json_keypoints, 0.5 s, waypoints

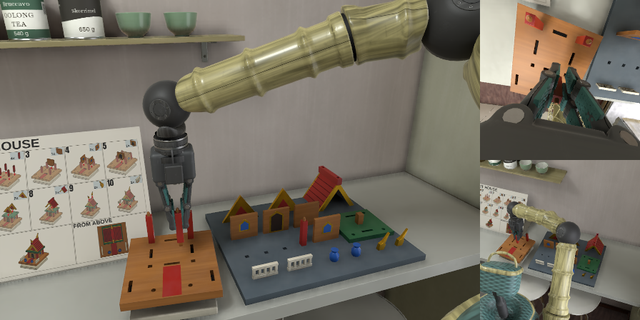R 635 255 167, 1 -1 -100, -5 -100 1, 12. Camera -17 289 535, 90 -23 -36, -25 -97 -2
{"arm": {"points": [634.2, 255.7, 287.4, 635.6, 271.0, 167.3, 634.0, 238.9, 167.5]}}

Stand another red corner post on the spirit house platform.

{"arm": {"points": [633.1, 319.9, 261.8, 635.1, 330.2, 141.8, 633.6, 309.9, 141.8]}}
